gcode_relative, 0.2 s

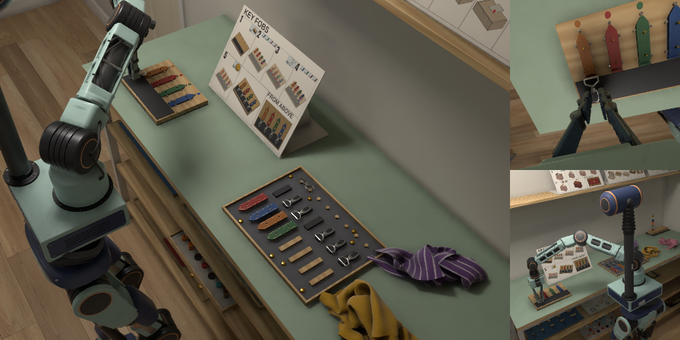R 405 523 910, -1 1 -100, 2 -100 -1, 17. Base. Camera -196 -1124 2211, 38 58 -72, 83 -55 0

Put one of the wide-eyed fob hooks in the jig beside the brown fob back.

G91 G1 X0.2 Y0.3 Z-1.3 A-0.2 B0.0 C0.0 S11.9
